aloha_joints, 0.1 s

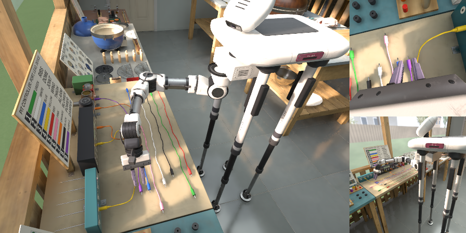R joints 23 91 -87 96 101 -64 -20, 719 341 62, -1 50 -87, 100 2 0, 23. Torso joints 602. Base. Camera 766 849 882, -25 -70 -67, -96 29 5
[0.394, 1.588, -1.527, 1.676, 1.765, -1.115, -0.345, 0.21, 0.602, 0.000, 0.000, 0.000]

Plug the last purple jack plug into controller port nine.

[0.396, 1.583, -1.533, 1.680, 1.757, -1.109, -0.340, 0.21, 0.602, 0.000, 0.000, 0.000]
